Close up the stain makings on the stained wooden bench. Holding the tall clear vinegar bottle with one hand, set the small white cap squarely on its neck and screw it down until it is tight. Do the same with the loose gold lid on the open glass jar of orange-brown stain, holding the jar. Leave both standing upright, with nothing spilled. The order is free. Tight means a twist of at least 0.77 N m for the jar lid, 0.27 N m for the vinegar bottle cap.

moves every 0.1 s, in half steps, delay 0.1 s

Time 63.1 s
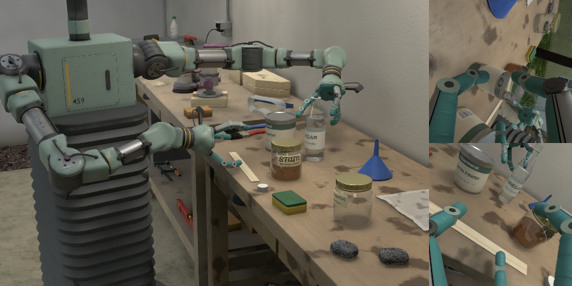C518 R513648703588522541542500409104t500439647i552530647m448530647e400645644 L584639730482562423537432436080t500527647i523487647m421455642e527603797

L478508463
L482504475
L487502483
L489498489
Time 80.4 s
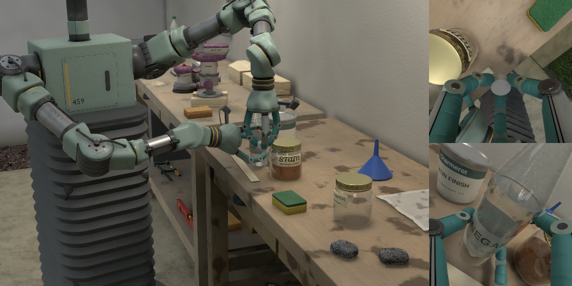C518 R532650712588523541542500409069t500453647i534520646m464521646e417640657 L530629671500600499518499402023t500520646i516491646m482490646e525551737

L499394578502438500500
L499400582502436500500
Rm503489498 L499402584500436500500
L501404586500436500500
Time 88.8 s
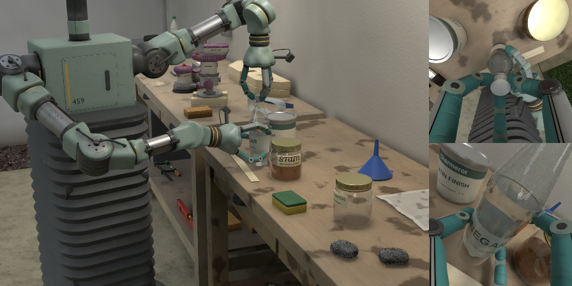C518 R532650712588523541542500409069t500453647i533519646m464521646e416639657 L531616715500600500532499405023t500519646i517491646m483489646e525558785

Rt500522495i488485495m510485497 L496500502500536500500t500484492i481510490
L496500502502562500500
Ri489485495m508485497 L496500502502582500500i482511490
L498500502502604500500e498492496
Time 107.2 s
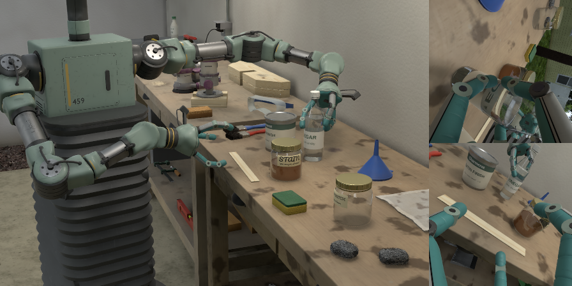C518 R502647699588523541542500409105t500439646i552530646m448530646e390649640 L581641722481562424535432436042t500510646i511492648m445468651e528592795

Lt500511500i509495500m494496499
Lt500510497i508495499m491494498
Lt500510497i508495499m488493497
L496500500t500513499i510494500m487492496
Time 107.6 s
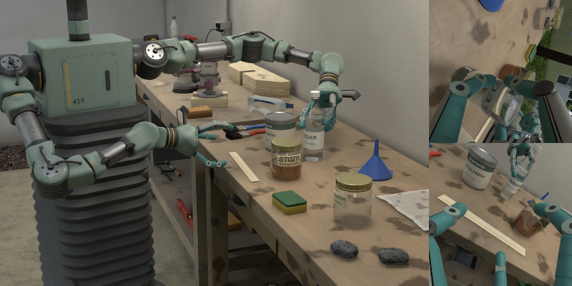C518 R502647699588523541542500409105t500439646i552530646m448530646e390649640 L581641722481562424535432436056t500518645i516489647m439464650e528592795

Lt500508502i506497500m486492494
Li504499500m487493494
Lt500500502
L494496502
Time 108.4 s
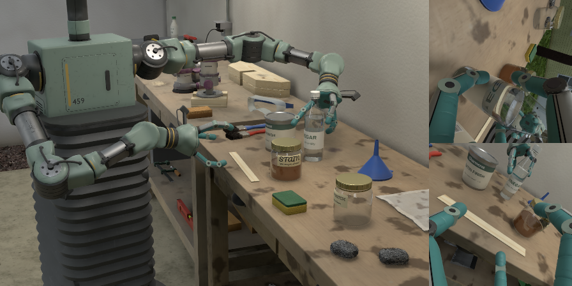C518 R502646699588523541542500409105t500439646i552530646m448530646e390649640 L581641722481562424535432436080t500527646i523486647m421454643e528592795

L501492512
L504484528
L503468556
L495452580
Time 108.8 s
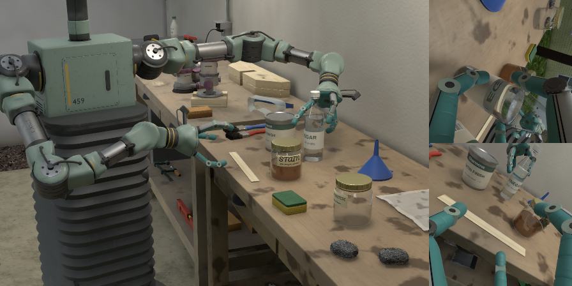C518 R502647699588523541542500409105t500439646i552530646m448530646e390649640 L581640724481562424535432436080t500527646i523487647m421454642e528591796

L478434598
L458424605e456430559
L440418600
L432418592
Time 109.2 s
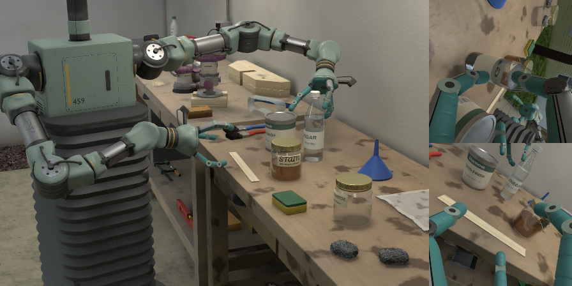C518 R502647699588523541542500409105t500439646i552530646m448530646e390649640 L578630741481562424535432436080t500526646i523487647m421454642e520579806

L431426576
L436438562500500500500
L451454543
L466468530
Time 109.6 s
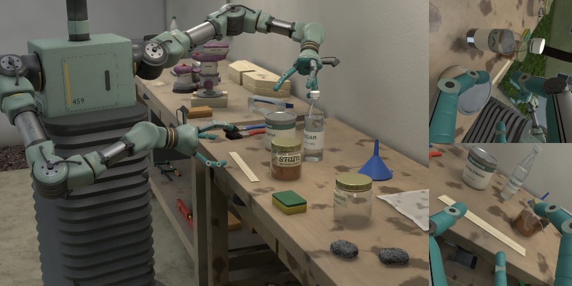C518 R501646699588523541542500409105t500439646i552530646m448530646e390649640 L567618754481562424535432436080t500526646i523487647m421454642e509568815

L481482515
hold
hold
hold
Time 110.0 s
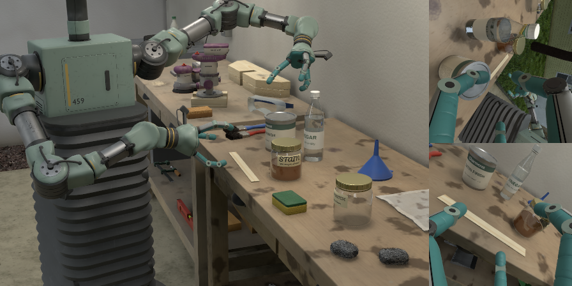C518 R502647699588523541542500409105t500439646i552530646m448530646e391649640 L564615756481562424535432436080t500526646i523487647m421454642e507566817

L494494504t500516501i516491500m522513507
L491490511t500527500i523487500m533519504
L487484519t500524500
L485480523
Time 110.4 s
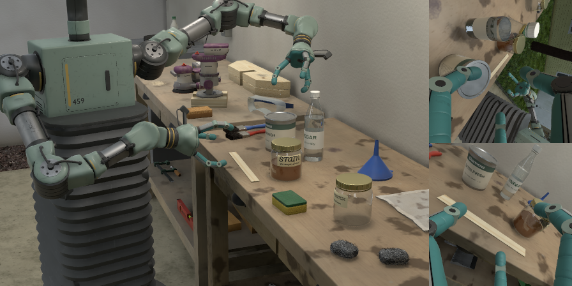C518 R502647699588523541542500409105t500439646i552530646m448530646e391649640 L563614758481562424535432436087t500549647i541476647m449470647e506566817

L485482521
L489486517
L493492508
hold
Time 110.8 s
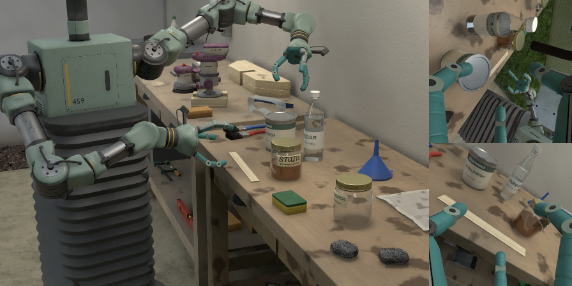C518 R502646699588523541542500409105t500439646i552530646m448530646e391649640 L562612761481562424535432436090t500553647i545474647m454473646e504564819

hold
hold
hold
hold
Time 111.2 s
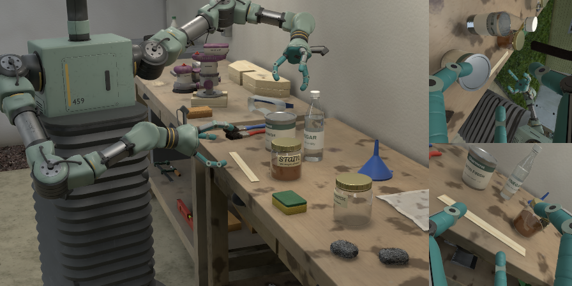C518 R502647699588523541542500409105t500439646i552530646m448530646e391649640 L562612761481562424535432436090t500553647i545474647m454473646e504564819

hold
hold
hold
hold
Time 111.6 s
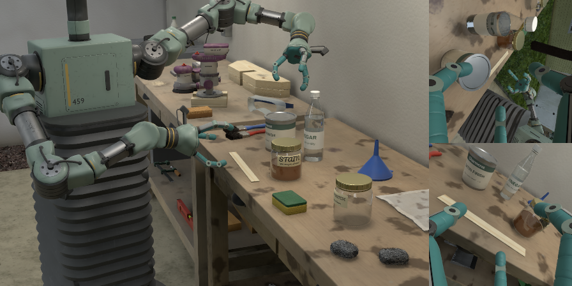C518 R502647699588523541542500409105t500439646i552530646m448530646e391649640 L562612761481562424535432436090t500553647i545474647m454473646e504564819

done
